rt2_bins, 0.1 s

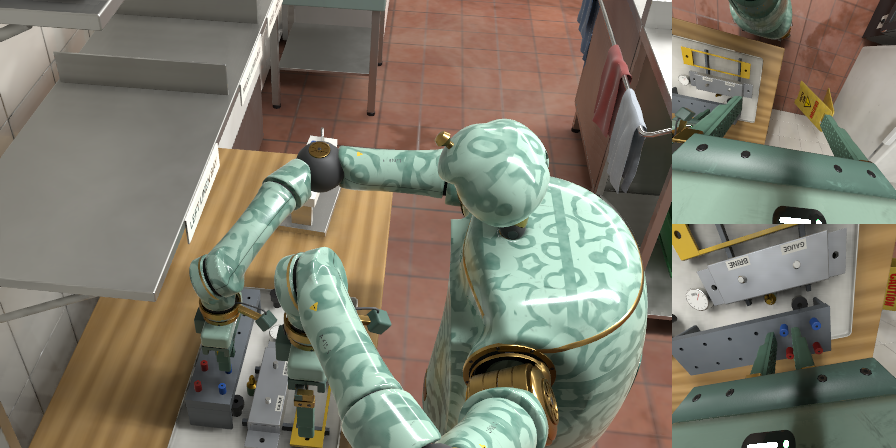R 508 6 120, 0 0 -100, 1 100 0, 22. L 323 230 352, 0 1 -100, 0 100 1, 110. Base. Camera 233 870 1221, 7 -75 -66, -99 -11 2

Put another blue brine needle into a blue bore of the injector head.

0 128 128 123 129 128 128 205 128 128 128 128 128 128 0 128 128 128
